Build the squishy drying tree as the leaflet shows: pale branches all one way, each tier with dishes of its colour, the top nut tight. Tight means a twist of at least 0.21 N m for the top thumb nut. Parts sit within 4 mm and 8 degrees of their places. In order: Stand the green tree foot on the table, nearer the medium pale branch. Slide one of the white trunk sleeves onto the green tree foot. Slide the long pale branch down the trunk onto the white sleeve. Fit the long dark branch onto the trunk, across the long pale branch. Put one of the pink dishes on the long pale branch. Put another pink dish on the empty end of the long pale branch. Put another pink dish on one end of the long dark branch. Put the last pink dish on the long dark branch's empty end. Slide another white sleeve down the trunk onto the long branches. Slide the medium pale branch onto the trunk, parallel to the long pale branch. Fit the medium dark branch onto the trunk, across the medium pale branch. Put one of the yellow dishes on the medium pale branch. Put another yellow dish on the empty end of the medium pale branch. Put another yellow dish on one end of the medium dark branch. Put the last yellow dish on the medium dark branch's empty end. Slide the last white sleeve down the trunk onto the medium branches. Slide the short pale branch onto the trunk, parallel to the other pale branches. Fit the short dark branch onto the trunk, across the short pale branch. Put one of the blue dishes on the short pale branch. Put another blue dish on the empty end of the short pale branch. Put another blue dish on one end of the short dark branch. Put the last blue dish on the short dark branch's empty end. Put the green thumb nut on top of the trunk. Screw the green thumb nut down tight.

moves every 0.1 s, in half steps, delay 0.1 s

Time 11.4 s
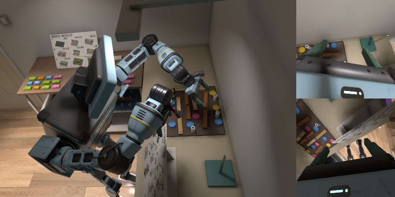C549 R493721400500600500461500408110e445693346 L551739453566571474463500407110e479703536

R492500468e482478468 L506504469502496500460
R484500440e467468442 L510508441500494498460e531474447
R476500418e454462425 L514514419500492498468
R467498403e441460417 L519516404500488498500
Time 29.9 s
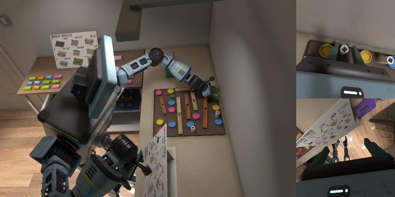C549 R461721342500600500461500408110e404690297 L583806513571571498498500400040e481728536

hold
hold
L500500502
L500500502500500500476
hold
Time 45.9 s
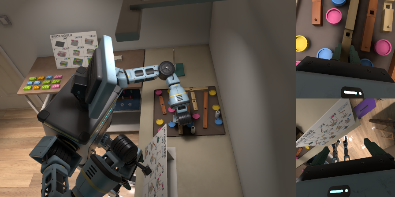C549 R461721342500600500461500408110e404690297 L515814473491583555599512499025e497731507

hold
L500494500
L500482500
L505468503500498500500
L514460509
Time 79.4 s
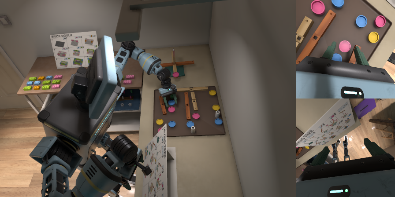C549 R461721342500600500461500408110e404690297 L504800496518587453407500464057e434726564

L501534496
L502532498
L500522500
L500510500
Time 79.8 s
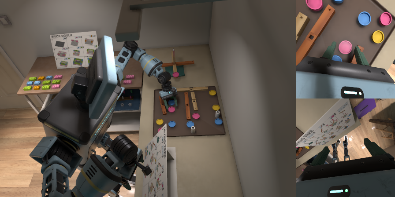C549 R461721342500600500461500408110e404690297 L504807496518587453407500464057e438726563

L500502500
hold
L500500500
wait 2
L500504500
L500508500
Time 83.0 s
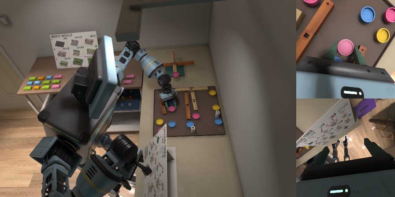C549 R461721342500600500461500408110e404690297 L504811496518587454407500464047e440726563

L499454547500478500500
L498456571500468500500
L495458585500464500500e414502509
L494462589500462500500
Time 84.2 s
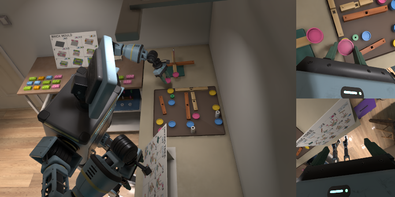C549 R461721342500600500461500408110e404690297 L499788547545587477455500410047e400723564

L490488598502462500500e476500495
L490490598502462500500e486496497
L492494598502460500500e495494497
L492494598502460500500e500492500
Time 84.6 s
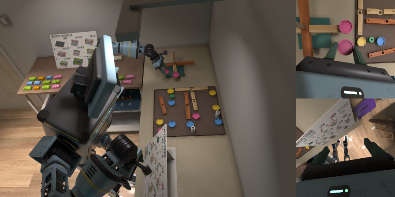C549 R461721342500600500461500408110e404690297 L497785568549587491482500402047e395722563

L495496595502462500500e506496501
L497498595502462498500e515496505
L499504594502462500500e520496504
L504502593500460500500e527496506
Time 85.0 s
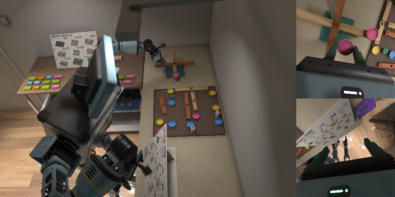C549 R461721342500600500461500408110e404690297 L496785589549587506512500401047e397721563

L509506587502460500500e537500508
L513506586502462500500e547502510
L518508581502462500500e555504509
L524508574502462500500
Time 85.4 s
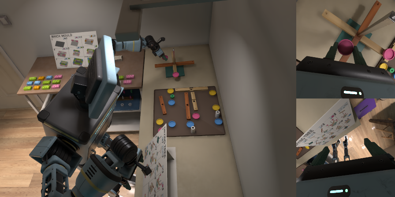C549 R461721342500600500461500408110e404690297 L497786609546587519540499408047e405721565

L528506563504466501500
L528506553504472501500
L525506540502478500500
L521504527500482500500
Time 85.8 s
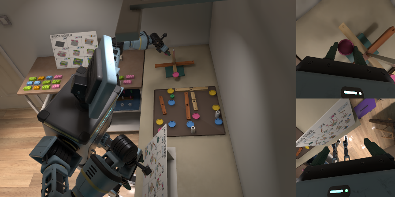C549 R461721342500600500461500408110e404690297 L503787623539587531562500421047e418721566

L513502515500490500500
L507500507502496500500
L504500503502498500500
hold
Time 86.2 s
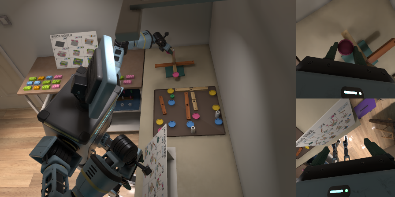C549 R461721342500600500461500408110e404690297 L506788627536587534568500427047e424722566

hold
hold
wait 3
L508500512
L518500524
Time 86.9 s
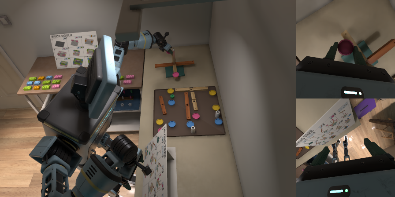C549 R461721342500600500461500408110e404690297 L506788627536587535569500427047e425722566

L530502535
L533502539
L528506532500500498500
L516510522
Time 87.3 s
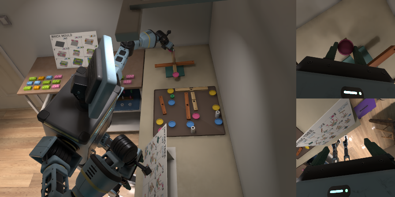C549 R461721342500600500461500408110e404690297 L511789634536587534569500427047e436724564

L508510512
L503510505
L500512500
L500514498
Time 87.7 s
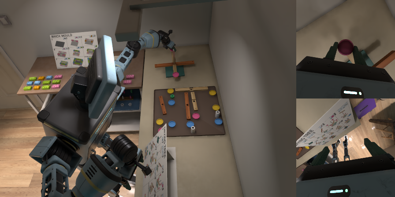C549 R461721342500600500461500408110e404690297 L514791637537587534569500428047e444726562

L498516500
L500514500
L500514500
L500512500
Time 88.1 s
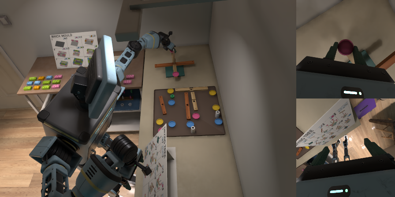C549 R461721342500600500461500408110e404690297 L514794637537586534569500428047e445727561

L500508500
hold
hold
hold
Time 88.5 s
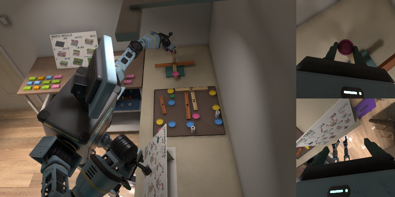C549 R461721342500600500461500408110e404690297 L514796636537587534569500427047e446727561

L500494500
L500490500500500500515
L500492500
hold
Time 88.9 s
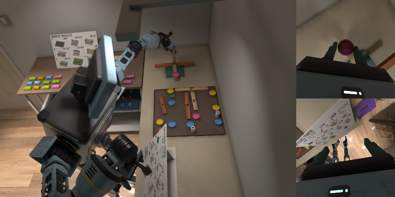C549 R461721342500600500461500408110e404690297 L514794637537587534569500428058e445727561

L500500500
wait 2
L495490495
L490474488e454496515
L486450479e435492517
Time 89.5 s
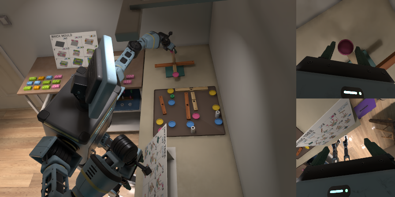C549 R461721342500600500461500408110e404690297 L513794636537587534569500427062e443726562

L488430467
L507418456
L532418445
L552430433500504500500
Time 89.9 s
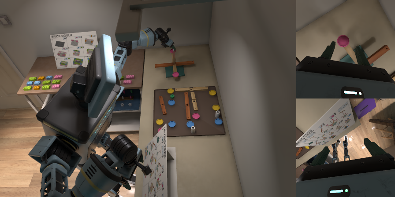C549 R461721342500600500461500408110e403689297 L512779630537586534569500428062e430723565

L560444426e517494497
L563458419500504500500
L563468411500504500500
L558478406500504500500
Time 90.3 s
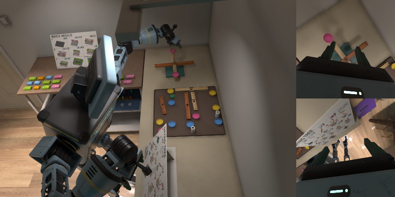C549 R461721342500600500461500408110e404690297 L524766614538586534567500426062e432720564

L554488403500506500500
L549494400500506500500
L543500397500506500500
L538504393500508500500
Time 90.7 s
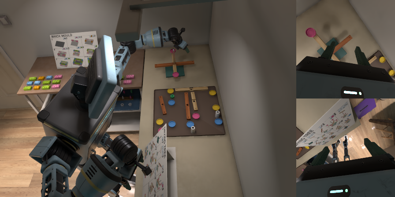C549 R461721342500600500461500408110e404690297 L536763592539586532564500423062e438719563

L534510393500508500500
L530514392500510500500
L526518391498510500500
L520522392498510500500
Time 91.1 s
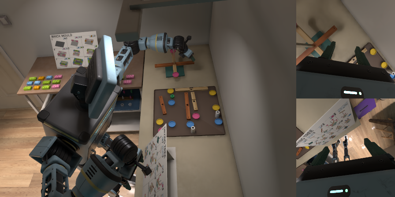C549 R461721342500600500461500408110e404690297 L543764569541586530559500420062e444720561

L516524391500512500500
L514528391500514500500
L510530392500514502500
L507532393500514502500
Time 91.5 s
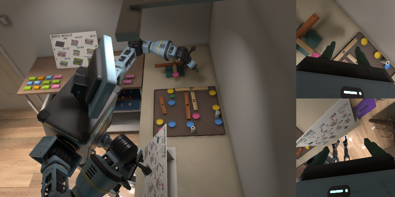C549 R461721342500600500461500408110e404690297 L547769545543586526552500415062e451721559

L503536393498516500500
L501538392498518500500
L499540394500520500500
L497542395500522500500e542512474
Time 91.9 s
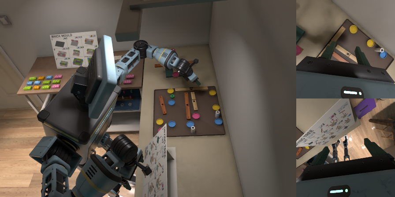C549 R461721342500600500461500408110e404690297 L548777522546587521542500409062e460724554

L492546396500524500500
L492546398500526500500
L488554400500528502500
L488550410498530500500
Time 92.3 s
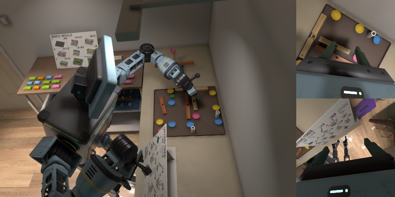C549 R461721342500600500461500408110e404690297 L547787499548586513525501403062e469728548

L487546424498530500500
L489538445500526500500
L493528462500520500500
L497516477498512500500
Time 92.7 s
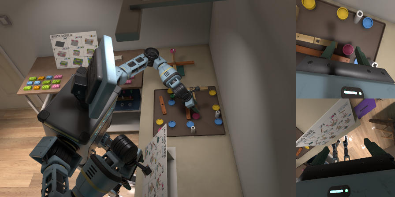C549 R461721342500600500461500408110e404690297 L544797482550587502504500400062e474732543

L498508487498506500500
L499504494500504500500
hold
hold
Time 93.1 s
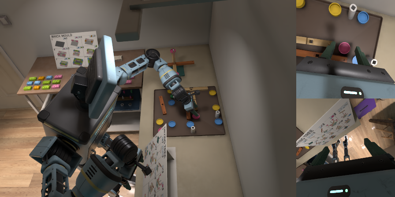C549 R461721342500600500461500408110e404690297 L544799478550586499498500400062e475734542

hold
hold
L496514497e505498495
L495530495
L497546495
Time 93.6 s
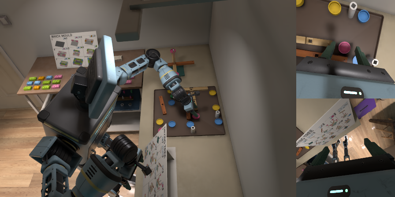C549 R461721342500600500461500408110e404690297 L543802478550587499497500400062e476733541

L496556497
L498550500
L498534500
L498518500
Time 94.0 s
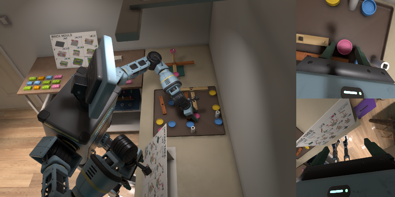C549 R461721342500600500461500408110e404690297 L543812478550586499498500400062e477737539

L500508500
hold
hold
L500500500500500502477
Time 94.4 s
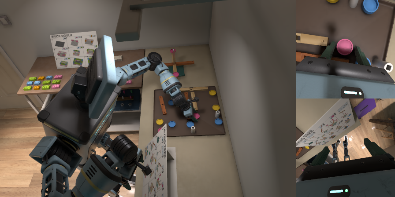C549 R461721342500600500461500408110e404690297 L543814477550586499498500400062e477738539

hold
hold
hold
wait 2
L500486500
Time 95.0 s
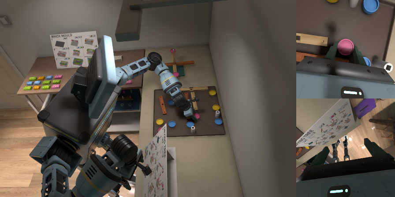C549 R461721342500600500461500408110e404690297 L543814477550587499498500400047e477738539

L500470502
L499458516500496500500
L497454534500492500500
L493454564500484500500
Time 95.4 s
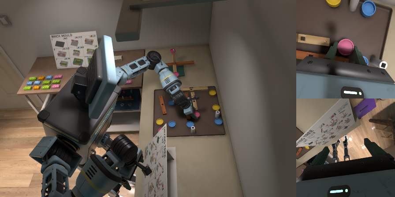C549 R461721342500600500461500408110e404690297 L543808479550587499499500400047e476736541

L490460590500478500500
L491466606500476500500
L494472611500476500500
L496474611500474500500
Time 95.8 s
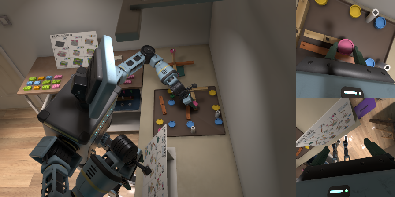C549 R461721342500600500461500408110e404690297 L541799497549587506513500401047e466730550

L496476611502474500500
L497478614502476500500
L499480614500476500500
L502482613500476500500
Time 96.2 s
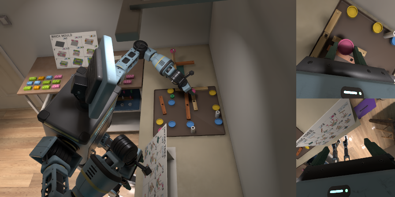C549 R461721342500600500461500408110e404690297 L540794521547587516531500405047e455724557

L504482613502476500500
L506484613502478500500e473494513
L508486614500478500500e480500510
L508486612500480500500
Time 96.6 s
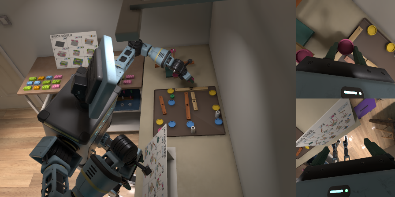C549 R461721342500600500461500408110e404690297 L541790546544587524547500412047e448721560

L510486612502480498500
L508492610502480500500
L509494606500482500500
L508498593500486500500
